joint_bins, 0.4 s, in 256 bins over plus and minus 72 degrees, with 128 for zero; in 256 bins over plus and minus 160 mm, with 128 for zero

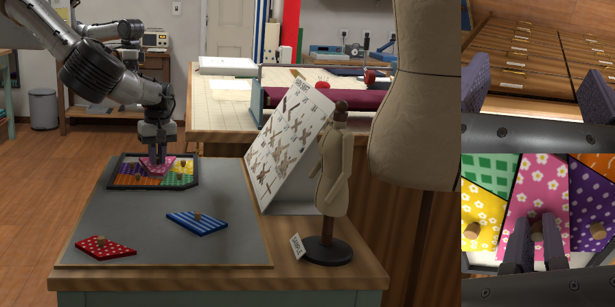R joints 57 47 -95 116 56 -75 -36, 379 -194 52, 0 0 -100, -94 -35 0, 13. L joints -30 60 14 144 60 -100 40, 243 378 180, 0 0 -100, 0 100 0, 94. Torso joints 425. Base. Camera 474 -1484 482, 8 95 -30, 100 -7 4

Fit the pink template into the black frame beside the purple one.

127 127 128 126 127 129 128 1 128 128 128 128 128 128 128 255 128 128 128 128
